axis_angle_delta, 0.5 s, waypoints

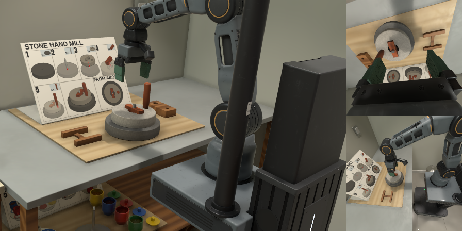R 465 53 236, 1 0 -100, 1 100 0, 94. Base. Camera -605 943 625, 65 -67 -35, -69 -72 10

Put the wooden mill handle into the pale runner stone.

position: -1.0 2.5 0.3; rotation: 0.82 0.57 -0.01 0.4
base: 0.0 0.0 0.0
